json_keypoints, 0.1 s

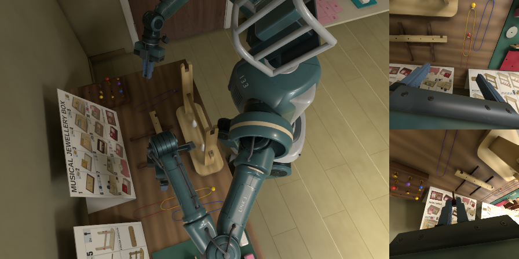R 497 -57 216, 11 52 -85, -97 24 2, 11. L 328 325 244, 13 5 -99, -35 94 0, 110. Base. Camera 155 563 1097, 11 -43 -90, -98 -21 -2
{"right": {"points": [483.9, -118.9, 317.5, 512.3, -60.5, 215.4, 481.9, -52.8, 216.1]}, "left": {"points": [312.5, 319.1, 362.9, 305.8, 385.8, 244.1, 351.1, 264.0, 244.2]}, "base": [0.0, 0.0, 0.000]}

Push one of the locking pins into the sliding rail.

{"right": {"points": [449.9, -125.9, 332.3, 455.6, -59.5, 232.0, 435.2, -59.9, 232.6]}, "left": {"points": [312.5, 318.9, 362.9, 305.9, 385.7, 244.1, 351.2, 263.9, 244.1]}, "base": [-0.1, 0.0, 0.000]}
